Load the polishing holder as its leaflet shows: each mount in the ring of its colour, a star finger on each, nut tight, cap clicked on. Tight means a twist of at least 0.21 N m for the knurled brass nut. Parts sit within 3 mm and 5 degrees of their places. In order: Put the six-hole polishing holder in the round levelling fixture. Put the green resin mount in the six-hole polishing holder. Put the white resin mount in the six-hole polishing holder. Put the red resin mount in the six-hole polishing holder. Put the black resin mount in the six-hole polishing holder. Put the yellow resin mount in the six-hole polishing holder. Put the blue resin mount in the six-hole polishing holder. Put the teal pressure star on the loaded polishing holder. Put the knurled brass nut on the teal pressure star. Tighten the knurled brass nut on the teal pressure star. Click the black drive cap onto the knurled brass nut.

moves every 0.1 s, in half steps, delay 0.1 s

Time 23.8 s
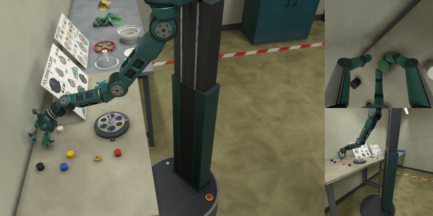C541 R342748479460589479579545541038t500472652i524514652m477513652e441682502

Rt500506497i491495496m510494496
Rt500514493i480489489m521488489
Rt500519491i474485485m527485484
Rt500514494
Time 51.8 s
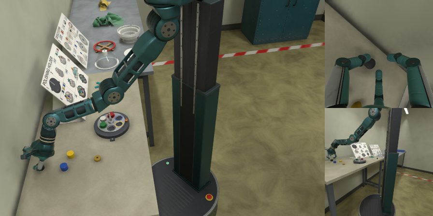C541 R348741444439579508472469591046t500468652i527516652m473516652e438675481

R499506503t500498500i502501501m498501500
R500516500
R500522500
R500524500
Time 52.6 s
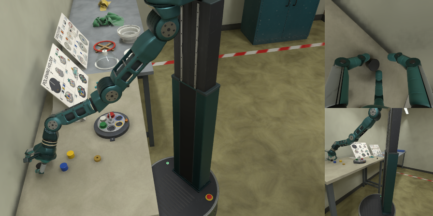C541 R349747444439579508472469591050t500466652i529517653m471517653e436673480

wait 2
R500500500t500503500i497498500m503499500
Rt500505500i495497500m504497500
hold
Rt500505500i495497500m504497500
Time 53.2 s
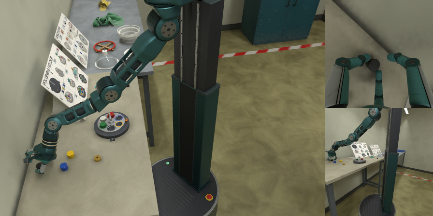C541 R348747444439579508472469591044t500470652i526515653m473515653e436673480

Rt500505500i496498500m504497500
Rt500501500i498499500m501499500
Rt500508497i489494495m510494496
Rt500514494i482489490m518489491
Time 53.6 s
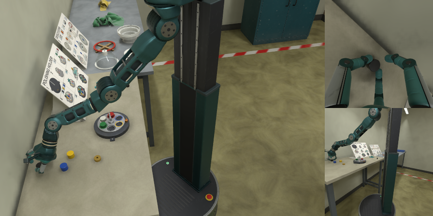C541 R348747444439579508472469591036t500474653i522513653m476514653e436673480

R501498502t500517492i479488488m522487488
R507484505i487492493m520489490
R516468514498500496500t500515494i495497498m519489491
R538462535489500492500t500513495i502501502m517490492
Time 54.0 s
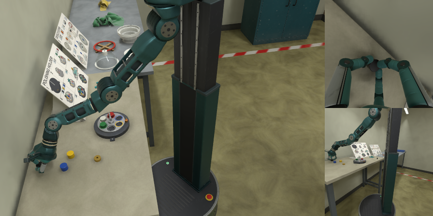C541 R349746444439579508472469591017t500476651i502501642m479512651e437675481

R559466553482498487500t500511496i505503504m514492494
R576472565477496482500t500509497i507504505m512493495
R577472568477498478500t500508497i506504504m510494496
R583476570479500477500t500507498i505503503m509495497
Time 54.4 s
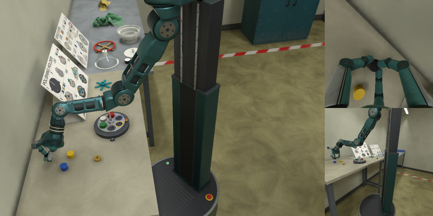C541 R362738455447585496468484593021t500475652i507504646m479512652e451688494

R582478568482500478500t500506498i504503502m507495497
R586482566489500483500m507496497
R587482565496504488500t500505498i503502501m506496497
R589484565503506492500m506496498
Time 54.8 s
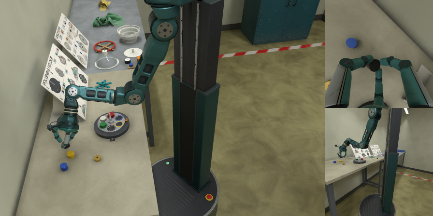C541 R377734468458590487467498594025t500475652i511506649m478512652e460693500

R591484564506506495500
R591488564512508501500t500507498i499500500m508495497
R593492563518510509500i498499499m510494496
R592496561523510518500
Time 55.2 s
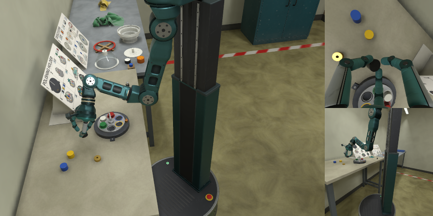C541 R397731483459591494472494596026t500475652i512507649m478513652e481700505

R594500560524510521500i499500500m508494497
R591510559523510524500t500505498i502501501m507495497
R584522554521510523500i503502501m505496497
R560534539515506517500t500504498i504502501m504497498
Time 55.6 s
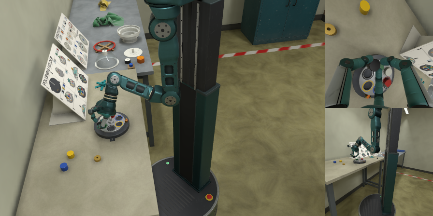C541 R416732496445583511481475595026t500475652i512507649m478512652e510699504

R532540519507504510500i503502501m504497498
R510532506t500505498i499500500m506495497
Rt500509497i495497498m511493496
R498502501t500512495i491495495m515491493
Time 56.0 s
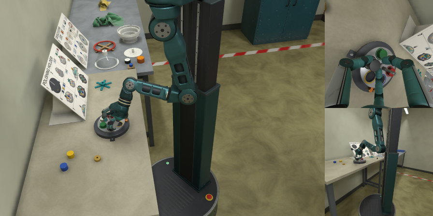C541 R422738500440579516485469594028t500475652i514508650m478513652e519697503

Rt500511496i492496496m514491494
Rt500509497i498499499m512492495
R500504500t500508497i502501501m510493495
R499508498502500499500t500507498i504502503m509494497
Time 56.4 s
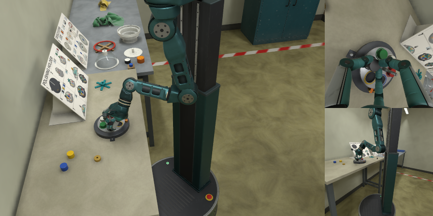C541 R422738500441579516485469594022t500475652i507504646m479512652e518697503

R497510499t500506498i504503503m507495497
R500508500i504502502m506495497
R500508500t500505499i504502502m505496498
R502508499t500504498i504502501m504496498
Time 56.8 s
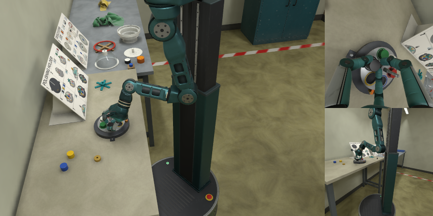C541 R421740500441579517485469594026t500475652i512507649m478513652e519697503

R500510500m504496498
R500514500t500503499i503501501m503497499
R500510500t500505499i499500500m505496498
Rt500508497i495497498m510493496
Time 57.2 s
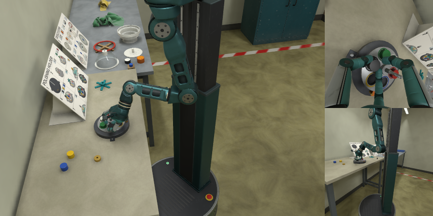C541 R421742500441579517485469594029t500475652i515509650m478513652e519697503

Rt500509497i493496497m511492495
Rt500508497i496498498m510493496
Rt500506498i500500499m507495497
Rt500502499i502501501m503498499
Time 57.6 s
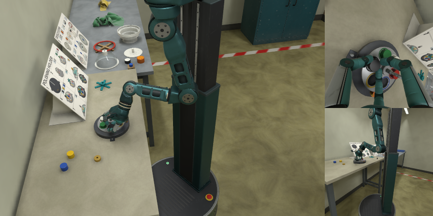C541 R421742500441579517485469594027t500474652i512507649m477513652e519697503

Rt500499500m499500500
Rt500499500i502501501
Rt500498500i503502501m499501500
R500502500t500498500m498501500
Rt500495500i506503501m496502500
Rt500492501i511506502m494503500
Rt500491501i511507502m494504500
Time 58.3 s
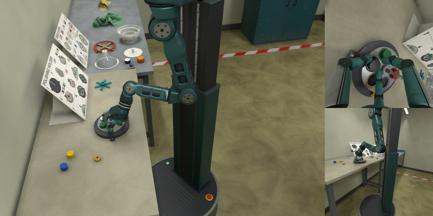C541 R421742500441579517485469594035t500472651i518510650m475515652e519697503

Rt500491501i509505502m494504500
R500502500t500492501i505503501
R499488498t500495501i503502501
R497468495t500503500m496502501
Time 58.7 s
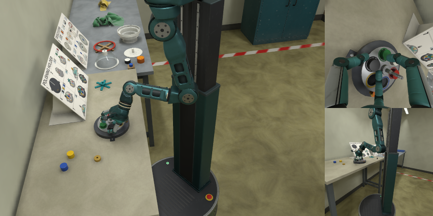C541 R422742500441579517485469594051t500463653i526515652m470517652e519697503

R482460482489506497500m500500501
R465466466478514493500t500504500m503498500
R454482458472518489500
R452496455471520488500
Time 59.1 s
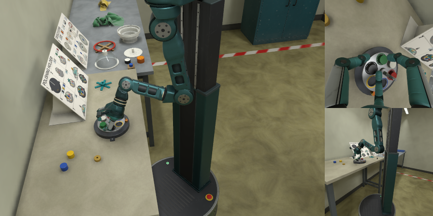C541 R416735494446583512491481598048t500468653i527516652m471517652e510699505

R450504456470522486500
R450506456469522487500
R450508460469522489500
R450510463469520489500
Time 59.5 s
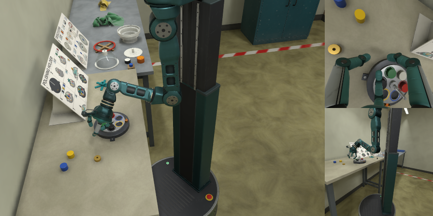C541 R407736486454589503504499600047t500468653i527516652m472516652e500700505

R451510466469518487500
R455508469467518483500
R454508467469520484500
R450508463470522486500
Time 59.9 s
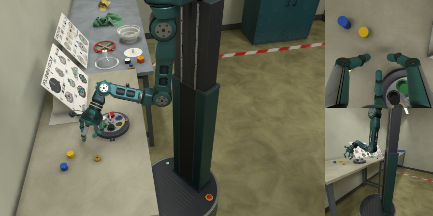C541 R398738478464593488519520596047t500468653i527516652m472516652e489700505

R446510456473524487500
R447508453475526486500
R448508450478528484500
R450506447478528484500
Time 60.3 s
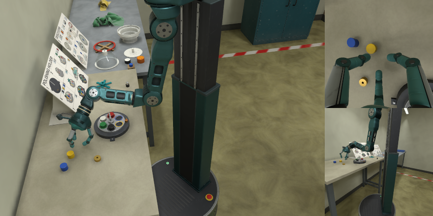C541 R386741467472593476541534584047t500468653i527516652m472516652e475698503

R457506450481524485500
R466504459486520487500
R480502474492512493500
hold
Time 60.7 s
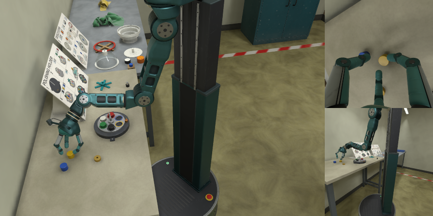C541 R379742459478593471556537574047t500468653i527516652m472516652e468696501

hold
hold
R501506502t500499500i502501500m499501500
R498516501
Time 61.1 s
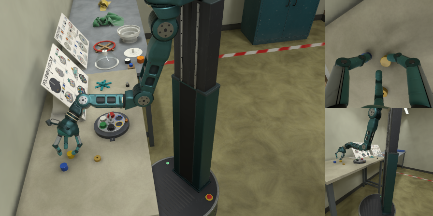C541 R379742459477593470556538574048t500468653i527516652m472516652e467696500

R498524501
R498526501
R501522502
R500516500
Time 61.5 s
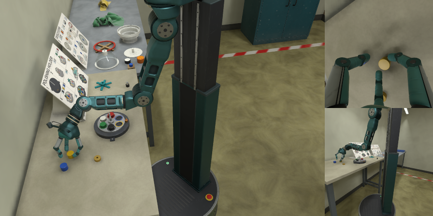C541 R379747459477593470556538574050t500467653i529517652m471517652e467696500

R500510500
hold
R502500499
hold
Rt500503500i498499500m502499500
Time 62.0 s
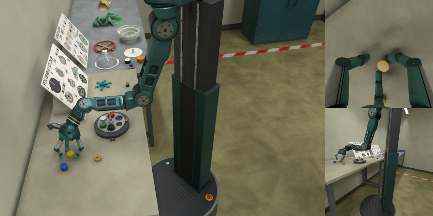C541 R379748459477593470556538574050t500467653i529517652m471517652e467696500

Rt500505500i496498500m507496500
Rt500505500m505497500
Rt500505500i496498500m504498500
Rt500505500i496498500m504498500
Ri496498500
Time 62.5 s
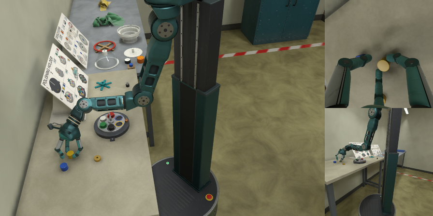C541 R379748459477593470556538574040t500472653i525515652m476514652e467696500

Rt500503499i496498499m504498499
Rt500508496i489493495m511494495
R501498502t500500501i497498500m502499500
R511484508502502499500t500498501
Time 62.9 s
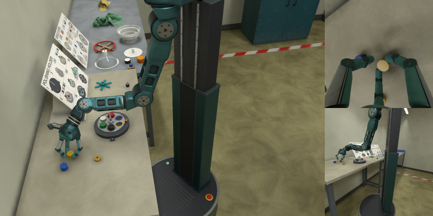C541 R379748459477593470556538574031t500480650i522513652m479512652e467696500

R526470516502504499500
R553462534504514503500
R577464550505524506500i497498499m503498499
R592464561509532509500i496498499
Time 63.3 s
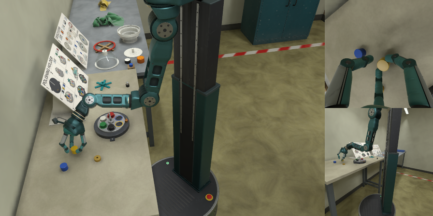C541 R386742464474593473561537571034t500476652i523513653m477513653e474698502

R592460565511534508500m504498499
R586458568512532505500
R579456572510532502500i496498498m504497498
R577458575504532498500i495497498m505497498
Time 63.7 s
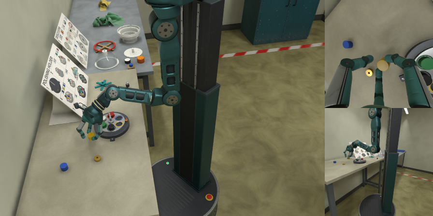C541 R406733480464593488575536556034t500476652i522513653m477513653e503700506

R574460579498530496500
R575472585495530496500i495497498
R576490587494530496500m505497498
R570524579490528498500
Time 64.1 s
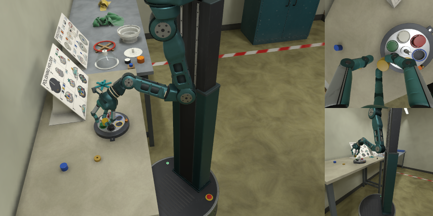C541 R421727497464593493586536538034t500476652i522513653m478513653e520696503

R559550567488524499500m506497498
R537560542490518498500i494497498
R517554520i494497497m506496498
R505534506
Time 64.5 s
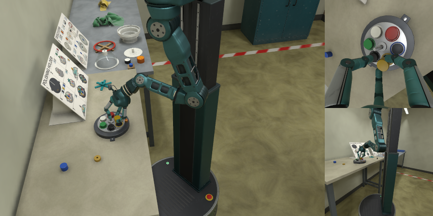C541 R430737506464593490590537524033t500476652i522513653m478513653e527692491

R502512504500502500500
Ri494496497m507496497
hold
hold
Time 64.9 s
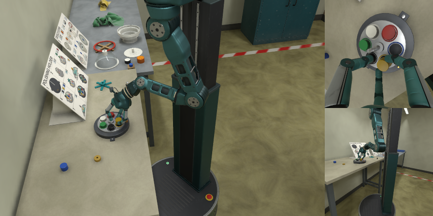C541 R430739507464593491590537523033t500476652i522513652m478513653e527692491

Rm508496497
R500502500i493496498
R500506500
R500510500
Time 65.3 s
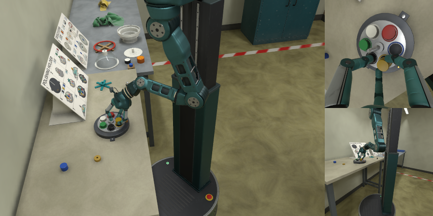C541 R430739507464593491590537523033t500476652i522513653m478513653e528692491

R500510500m508495497
R500508500i492495497
R500508500
R500510500
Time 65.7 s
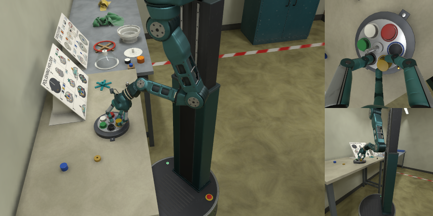C541 R430741506464593491590537523033t500476652i522513653m478512653e527692491

R500512500
R500514500
R503512501m509495496
Ri492495497
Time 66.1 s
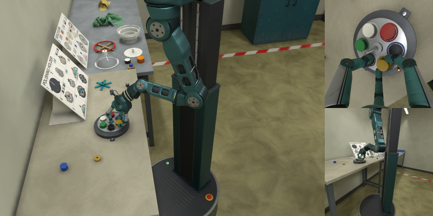C541 R430743506464593491590537523033t500476652i522512653m478512653e527692491

hold
Ri491495497
R500502500t500497500i494497497m507496497
Rt500492500i499499497m501499497
Ri500500497m500500497
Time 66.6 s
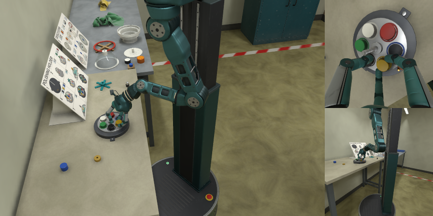C541 R430743507464593491590537523034t500474652i522512652m478513652e527692491

Ri501501498m499500498
Ri502501499m499501499
Ri502501500m498501500
R500496500i503502501
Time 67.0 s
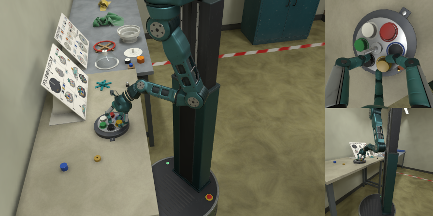C541 R430743506464593491590537523042t500468652i524514650m476514650e527692491

R500478500i503502502m497502502
R499456498i503502502m497502502
R489432492503496501500
R477422481504494500500
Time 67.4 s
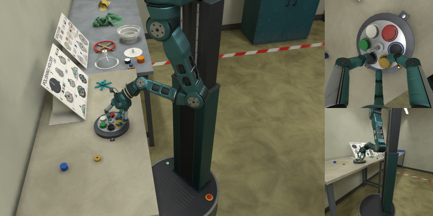C541 R430737506464593491590537524046t500468652i527516652m473515652e528692491

R456434462506490499500
R439454441509488500500
R432482425507484501500
R433504417504484503500
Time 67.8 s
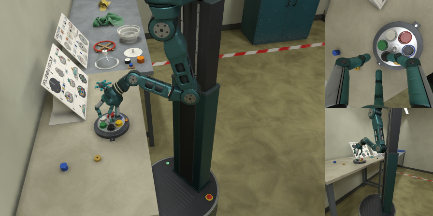C541 R418725495464593493587536534047t500468652i527516652m473516652e517697505

R438522415501482502500
R443530415499482503500
R446536415497482504500
R445538418497482504500
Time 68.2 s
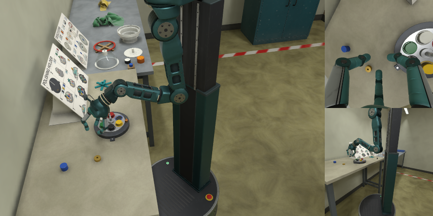C541 R406731477464593489582537544047t500468652i527516652m473516652e504700507

R443538419498482501500
R441536420499482498500
R437532420500482496500
R433526422502482495500
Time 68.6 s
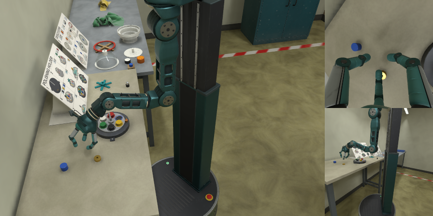C541 R396737462466593485577536553047t500468652i527516652m473516652e492700504

R433520426504484494500
R434514433505484493500
R444506448506488495500
R459502463504490495500
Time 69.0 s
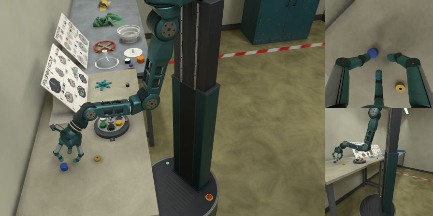C541 R382741446473595486571530564047t500468652i527516652m473516652e470696494

R479502481
R493500495
R501500502500500500500
R501498502
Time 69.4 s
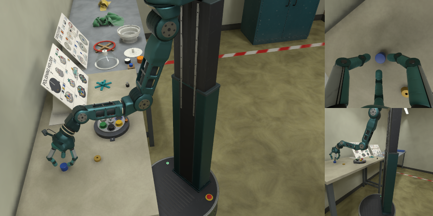C541 R379742444474596486570528566047t500468652i527516652m473516652e466695492

hold
R499502498501500497500
R495510498506500486500
R491516496513500473500
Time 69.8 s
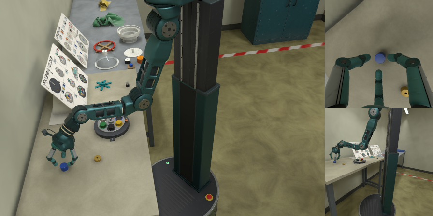C541 R379742443476596487570527566047t500468652i527516652m473516652e465695491

R488524495518500466500
R490528494518500466500
R494524496511500478500
R498518501506500490500
